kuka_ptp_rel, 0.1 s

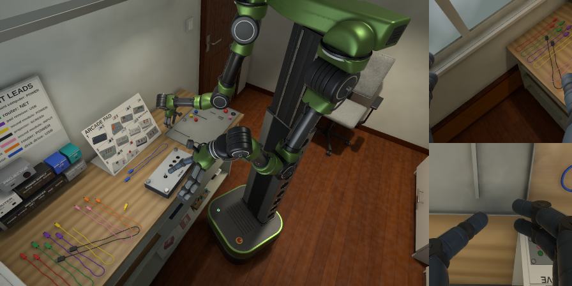R joints 44 5 74 -39 -88 -74, 310 -538 89, 0 0 -100, 83 56 0, 26, tips 0 -22 146, 12 20 146, -12 21 147. L joints 0 8 133 34 -98 69, 595 166 523, 85 5 -53, -16 -93 -34, 126, tips 0 75 145, 12 -75 147, -12 -74 146. Torso joints 825. Base. Camera 780 599 1184, -41 -56 -72, -85 53 7

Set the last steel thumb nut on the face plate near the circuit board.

R: PTP_REL {A1 -0.13, A2 0.04, A3 -0.06, A4 -0.03, A5 -0.08, A6 0.11}
R: GRIP(25.7)
L: PTP_REL {A1 0.11, A2 0.08, A3 -0.21, A4 0.09, A5 0.04, A6 -0.09}
SET_base({forward -24.7, left -13.2, turn_left 1.01})
